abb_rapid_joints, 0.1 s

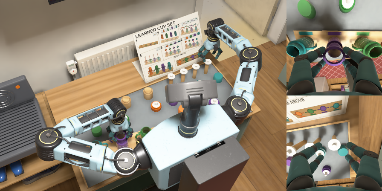R joints 97 55 -110 56 -78 80 -82, 550 -481 152, 0 0 -100, -16 -99 0, 59, tips 18 -37 131, 19 38 131, -19 37 131, -19 -37 131. L joints 108 57 -116 138 -92 75 -20, 322 167 154, 0 0 -100, -17 -99 0, 40, tips 19 28 130, 19 -28 131, -19 -29 131, -19 29 131. Torso joints 623. Base. Camera -357 349 1403, 54 -24 -81, -45 -89 -3
T_ROB_R: MoveAbsJ [96.6,55.5,-110.3,55.8,-78.4,79.6,-82.1], vmax, fine, tool0;
T_ROB_R: g_MoveTo 58.9;
T_ROB_R: Set_thumb [18.2,-37.5,130.9];
T_ROB_R: Set_index [18.6,37.6,130.8];
T_ROB_R: Set_middle [-18.6,37.4,131.2];
T_ROB_R: Set_ring [-18.6,-36.8,131.3];
T_ROB_L: MoveAbsJ [108.1,56.7,-116.2,138.4,-92.0,75.5,-19.9], vmax, fine, tool0;
T_ROB_L: g_MoveTo 39.9;
T_ROB_L: Set_thumb [19.2,27.6,130.2];
T_ROB_L: Set_index [18.6,-28.5,130.7];
T_ROB_L: Set_middle [-18.6,-28.8,130.7];
T_ROB_L: Set_ring [-18.6,28.6,130.7];
Set_torso [622.6];
Set_base [0.0,0.0,0.0];

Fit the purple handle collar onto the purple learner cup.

T_ROB_R: Set_thumb [18.1,-37.4,131.0];
T_ROB_R: Set_middle [-18.6,37.1,131.1];
T_ROB_R: Set_ring [-18.6,-37.2,131.3];
T_ROB_L: MoveAbsJ [107.3,56.2,-116.7,137.9,-93.1,74.8,-19.6], vmax, fine, tool0;
T_ROB_L: g_MoveTo 24.9;
T_ROB_L: Set_thumb [19.0,17.0,127.3];
T_ROB_L: Set_index [18.6,-10.2,125.5];
T_ROB_L: Set_middle [-18.6,-10.6,125.1];
T_ROB_L: Set_ring [-18.6,10.1,125.2];
Set_base [0.0,-0.2,0.0];
